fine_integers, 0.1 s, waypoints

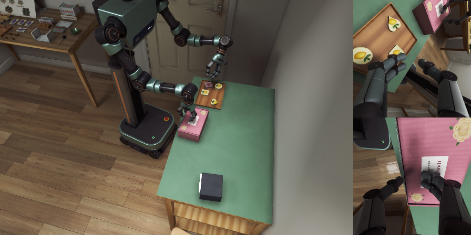R 524 -213 88, -7 -1 -100, 99 12 -7, 36, tips 0 -27 145, 12 26 147, -12 26 147. L 529 129 159, -14 -63 -76, -50 -62 61, 24, tips 0 21 145, 12 -20 147, -12 -20 147. Base. Camera 921 -1020 1261, -31 53 -79, 88 47 -3
52381,-21288,8781,-20538,-23153,846,3633,0,-2697,14530,1152,2646,14654,-1151,2645,14650,52867,12938,15870,23378,-6950,582,2375,0,2106,14537,1151,-1992,14690,-1152,-1968,14689,0,0,0

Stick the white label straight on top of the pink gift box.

52359,-21966,8974,-20507,-23139,875,3537,0,-2706,14604,1151,2590,14704,-1152,2581,14707,52804,12967,15881,23384,-6952,576,2382,0,2196,14553,1151,-2001,14685,-1151,-2050,14682,4,-28,3
